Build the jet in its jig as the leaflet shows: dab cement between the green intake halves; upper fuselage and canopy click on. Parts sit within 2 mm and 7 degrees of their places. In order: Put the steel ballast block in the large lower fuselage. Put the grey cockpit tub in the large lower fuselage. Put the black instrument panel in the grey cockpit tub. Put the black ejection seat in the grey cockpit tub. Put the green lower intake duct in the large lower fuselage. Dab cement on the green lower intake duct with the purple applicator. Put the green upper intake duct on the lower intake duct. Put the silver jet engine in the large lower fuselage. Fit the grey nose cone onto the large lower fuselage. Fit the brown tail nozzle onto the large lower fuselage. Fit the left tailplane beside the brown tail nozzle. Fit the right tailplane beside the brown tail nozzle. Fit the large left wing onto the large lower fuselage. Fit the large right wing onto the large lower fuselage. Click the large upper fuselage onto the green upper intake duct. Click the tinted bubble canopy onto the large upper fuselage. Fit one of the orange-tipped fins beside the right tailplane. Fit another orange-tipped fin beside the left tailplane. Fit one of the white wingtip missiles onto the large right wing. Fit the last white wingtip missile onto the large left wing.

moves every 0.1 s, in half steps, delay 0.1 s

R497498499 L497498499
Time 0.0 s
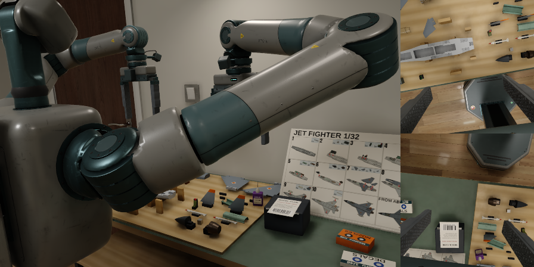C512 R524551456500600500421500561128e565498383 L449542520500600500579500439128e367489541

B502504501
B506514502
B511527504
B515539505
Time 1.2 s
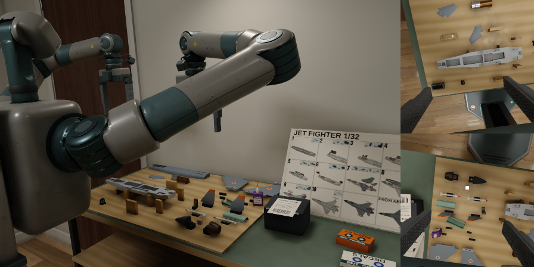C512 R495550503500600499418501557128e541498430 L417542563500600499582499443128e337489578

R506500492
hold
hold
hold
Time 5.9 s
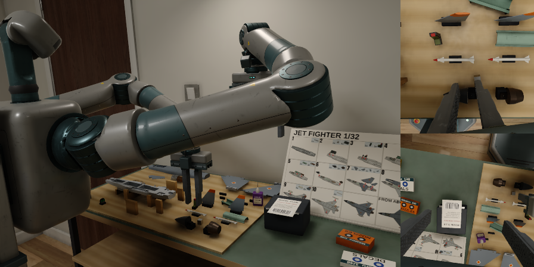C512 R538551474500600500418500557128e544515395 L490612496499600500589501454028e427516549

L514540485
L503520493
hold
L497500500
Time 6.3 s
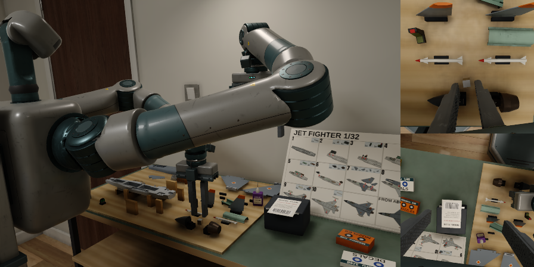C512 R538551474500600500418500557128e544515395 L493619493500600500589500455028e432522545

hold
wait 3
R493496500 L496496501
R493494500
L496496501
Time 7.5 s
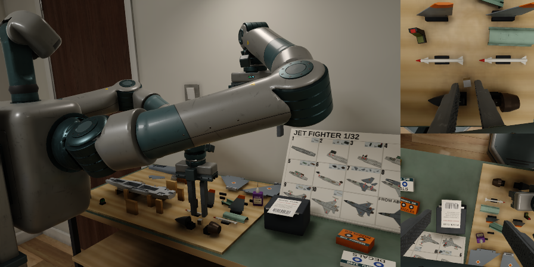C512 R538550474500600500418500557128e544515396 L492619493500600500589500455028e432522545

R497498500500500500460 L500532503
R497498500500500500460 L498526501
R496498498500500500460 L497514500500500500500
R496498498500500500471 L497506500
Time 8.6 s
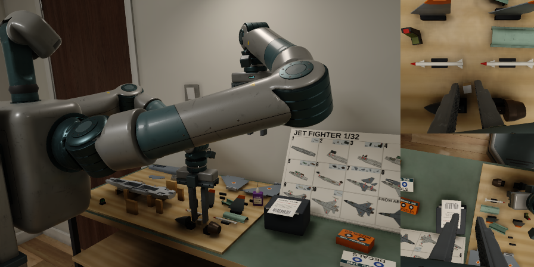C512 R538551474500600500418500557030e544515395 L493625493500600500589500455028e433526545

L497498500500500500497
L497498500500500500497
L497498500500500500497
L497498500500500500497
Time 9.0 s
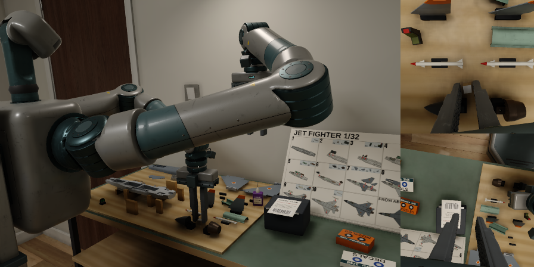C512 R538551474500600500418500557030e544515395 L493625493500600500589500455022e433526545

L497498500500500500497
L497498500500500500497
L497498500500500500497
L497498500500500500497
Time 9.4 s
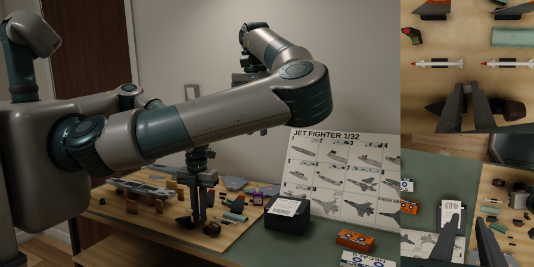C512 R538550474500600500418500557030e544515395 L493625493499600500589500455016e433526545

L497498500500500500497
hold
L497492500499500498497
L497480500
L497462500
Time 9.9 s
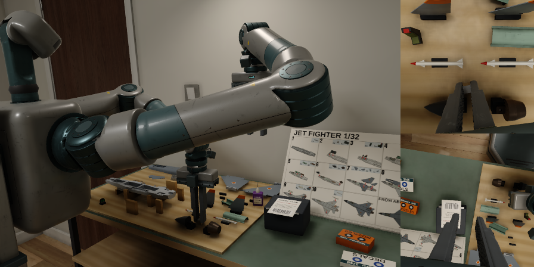C512 R538551474500600500418500557030e544515395 L493624493500600500589500455013e433526545

L496442501500496500500
L489436508500486500500
L478446518500472500500
L465464530500454500500e473458524
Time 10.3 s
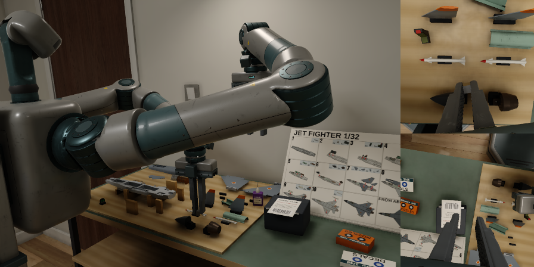C512 R538550474500600500418500557030e544515395 L492616494500600500591500459013e431521546

L450476540500436500500
L441484548501424502500
L437488554501418502500
L437490554500416500500
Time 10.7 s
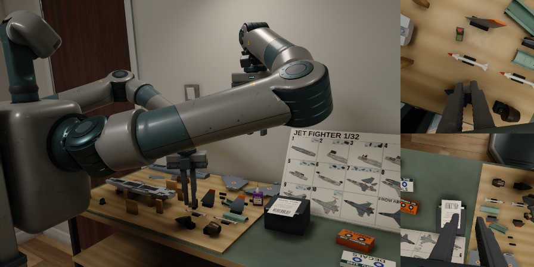C512 R538551474500600500418500557030e544515396 L484612501500600500600500494013e425513552

L437490554500416500500
R486504508502506499500 L437490554500416500500
R466518524504516502500 L436488552501414502500e448462534
R439534542503528505500 L436488552501414502500e449462531
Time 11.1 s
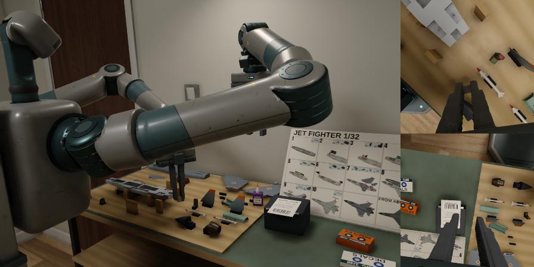C512 R537551474500600500419500558030e544515396 L474611510500600500591500542013e416507559

R418550560504540509500 L435488553500414500500e446460528
R403560570505546511500 L436490555500416500500e445462529
R397566577505550514500 L436490555500416500500e443464527
R394566579505552514500 L437490554500416500500e444468525
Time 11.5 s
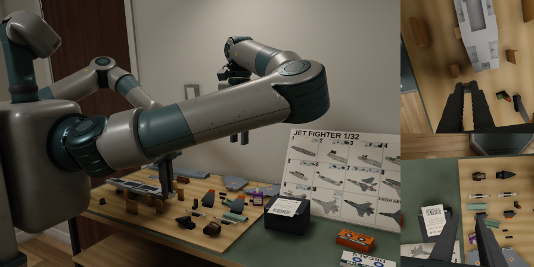C512 R524560484496600503434495575030e545514401 L463609519500600500559500581013e406500564

R393568577505552514500 L437492554500414500500e443470523
R393568577503552515500 L437494554500414500500e442468521
R393568577503552515500 L437496554501416502500
R392566580501552516500 L436496552501416502500
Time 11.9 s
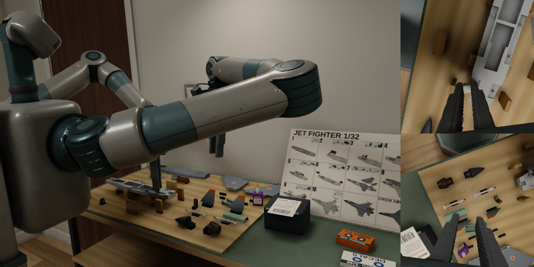C512 R506572498490599507460489591030e546514413 L453608529500600500512500599013e396494568

R392566580501552516500e497506597 L437498554500416500500
R394566579501552519500e492510601 L436498552500414500500
R394566579501552519500e487512604 L436498555500414500500
R394568579500552517500e486518605 L437496554501416502500e431504534
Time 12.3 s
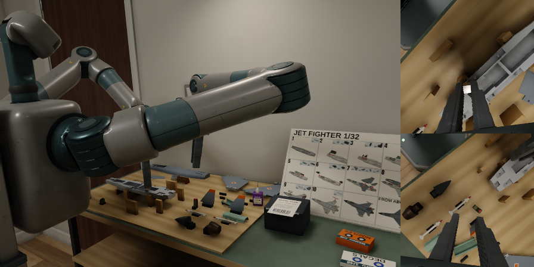C512 R489583511483598511491487599030e546514430 L443608538500600500463500593013e386489571

R394568579498552518500e480524611 L436498552501416502500e420526546
R392568580498552518500e476530612 L437498554500416500500e412540552
R392566580497550519500e471534613 L436500555500414500500e406546551
R394566579497550519500e467540611 L436500552500414500500e408540543
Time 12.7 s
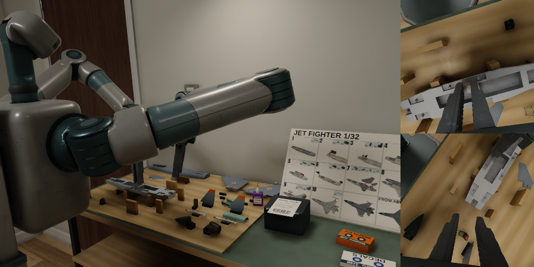C512 R471595524477596515522490597030e542517448 L433608547500600500423500564013e373491578

R394566579497550519500e462546610 L436500552501414502500e407546541
R402562573497546519500e459548599 L436500552501416502500e411536530
R415554564497540517500e464546584 L438500551501416502500e412540527
R438542548498530514500e471538559 L439500552501416502500e411538523
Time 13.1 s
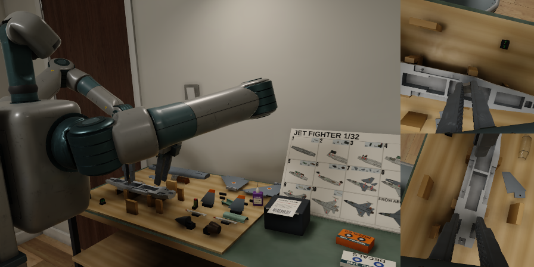C512 R454606537472594519549497587030e536524467 L422608556500600500402500519013e357497585

R465530527 L439498552500416500500e409536517
R485522510 L439500552503416500500e407544516
R497516500 L439500552503414500500e408540511
R499512498 L438500551501414502500e417530504
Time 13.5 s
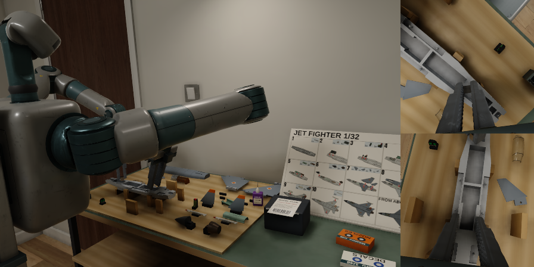C512 R448611542469593521557500582030e532528475 L412608565500600500405500470013e340503588

R499510498 L439500552501416502500e424514497
L444500549501422502500
L451498542501432502500e434526497
L465498530500450500500e448534499
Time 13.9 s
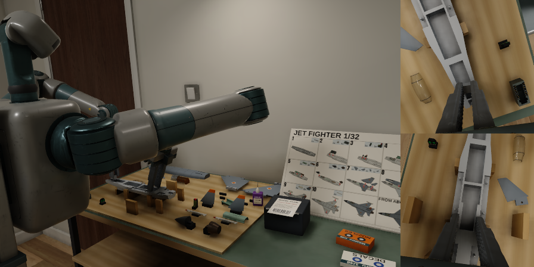C512 R448613542469593522557500582030e532530475 L402608574500600500430499429013e326507588

Le470528502
L492498506
L499498498501498502500
L500498497
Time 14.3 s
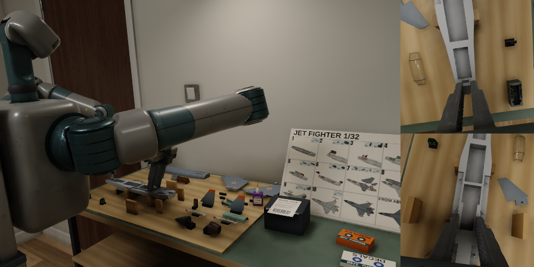C512 R448613542469593522557500582030e532530475 L398608577500600499443499418013e319512588

hold
hold
L502502499502500499500
L503506500
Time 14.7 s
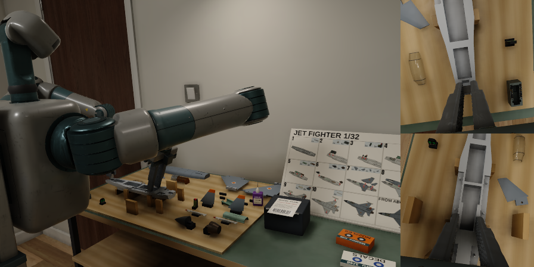C512 R448613542469593522557500582030e532530475 L398608577499600500443499418013e320512588

L503508500
L503506500
L502504499
L502504499
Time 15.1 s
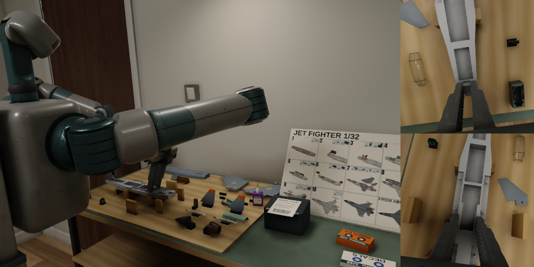C512 R448613542469593522557500582030e532530475 L399610578500600500443500418013e320512588

L500506497
L500506497
L500506497
L499504498
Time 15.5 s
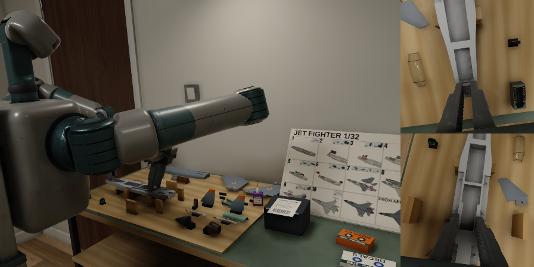C512 R448613542469593522557500582030e532530475 L399611578500600500443500418013e320513588

L499502498
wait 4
L502500496
hold
hold
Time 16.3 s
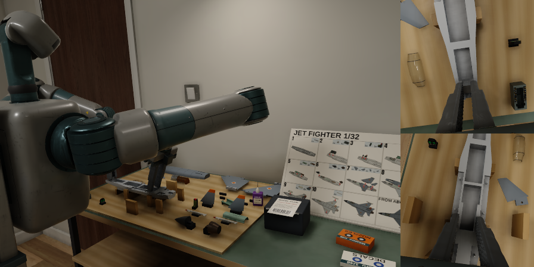C512 R448613542469593522557500582030e532530475 L399612578500600500443500418013e321513588

hold
L502502496502500503500
L502506496503500505500
L502508496
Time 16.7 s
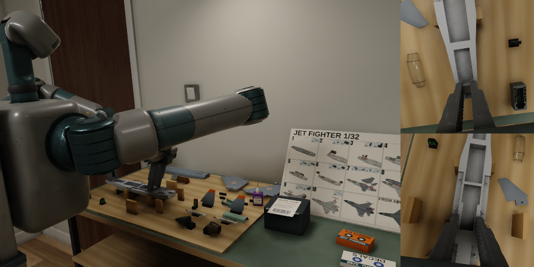C512 R448613542469593522557500582030e532530475 L399612577499600501443500418013e321513589

L502508496
hold
hold
hold
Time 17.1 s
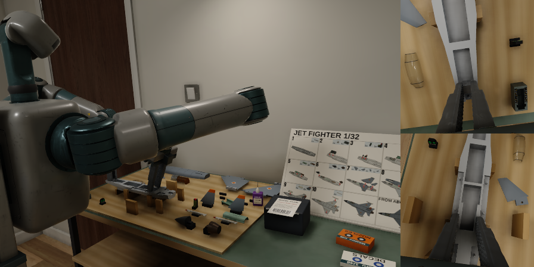C512 R448613542469593522557500582030e532530475 L399614577497600502443500418013e324514589

L500500497499500498511
hold
hold
hold
L502498499
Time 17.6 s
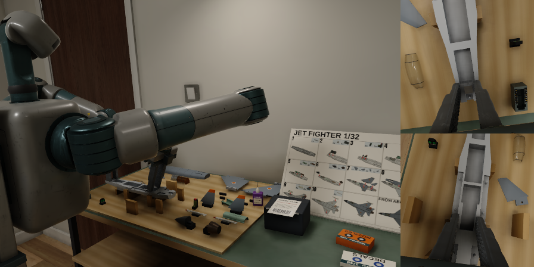C512 R448613542469593522557500582030e532530475 L399614577498600502442500418024e323514589

L502488499
L500476497500502500500
L498460497500508500500
L495452496500516500500
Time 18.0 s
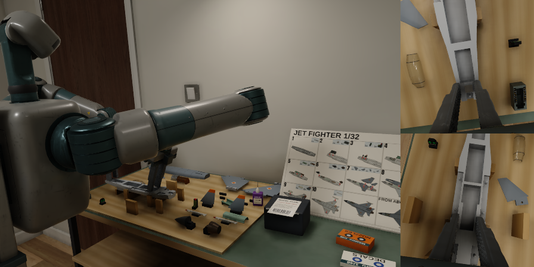C512 R448613542469593522557500582030e532530475 L399611577498600502442500419024e323513589

L490462492500532500500e484480491
L486480490500550500500
L479498488498566501500
L476506487498576501500
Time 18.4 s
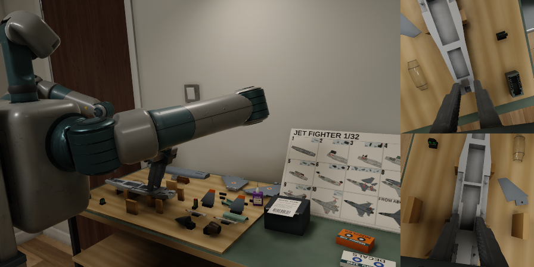C512 R448613542469593522557500582030e532530475 L397606576498600502426500432024e320510587

L475510486498582501500
L474510484498584501500e483510497
L474512484498584501500
L474512484498584501500
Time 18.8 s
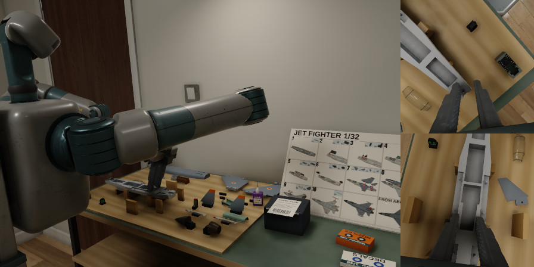C512 R448613542469593522557500582030e532530475 L393608574498600502404499474024e316513587

L475512486498584501500
L475512486498584501500
L474510484498584501500e478512496
L474510484498584501500e479508495
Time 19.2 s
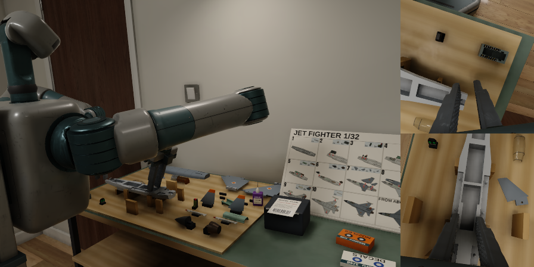C512 R448613542469593522557500582030e532530475 L389610572499600501403498523024e311515586

L474510484498584501500e479508495
L475512486498584501500
L475512486500584500500e471532496
L474512484500584500500e468536496
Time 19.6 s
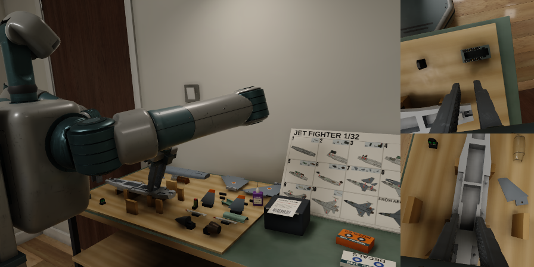C512 R448613542469593522557500582030e532530475 L385612569499600501425498566024e307517585

L472512485500584500500e471528493
L474510484498584501500
L475512486498584501500
L474512484498584501500
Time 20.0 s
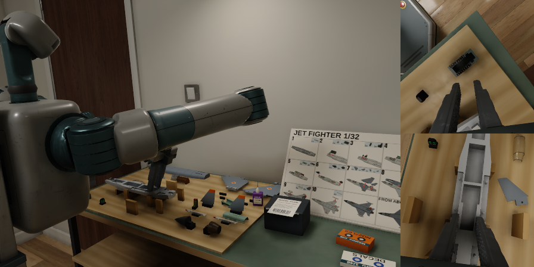C512 R448613542469593522557500582030e532530475 L380614567499600501466499594024e302521584

L474512484500586500500
L475510486500586500500e474508491
L475510486500584500500e476518490
L475510486498582501500e471526491
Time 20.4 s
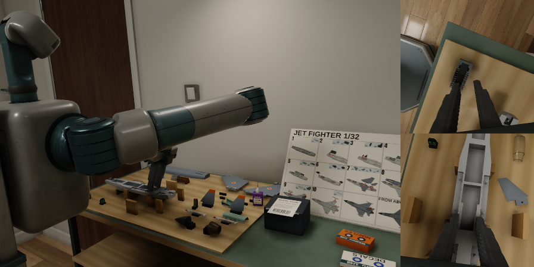C512 R448613542469593522557500582030e532530475 L376617565500600501515499599024e297524582

L478510486498572501500e477526492
L482508488498560501500
L489504491500538500500
hold
